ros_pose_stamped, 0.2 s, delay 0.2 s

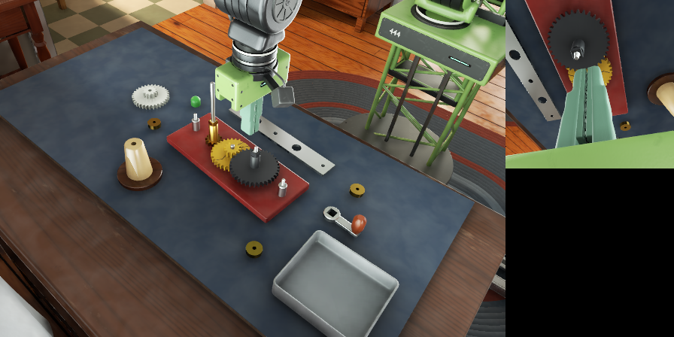R 922 59 143, 0 0 -100, 100 0 0, 0. Camera 1302 413 606, -51 -46 -73, -71 71 5
pose: {position: {x: 0.9218, y: 0.0587, z: 0.1430}, orientation: {x: -0.707, y: -0.707, z: 0.001, w: 0.000}}
gripper: {position: 0.0002}

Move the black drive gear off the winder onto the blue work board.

pose: {position: {x: 0.9085, y: 0.0601, z: 0.1055}, orientation: {x: -0.707, y: -0.707, z: 0.001, w: 0.000}}
gripper: {position: 0.0277}
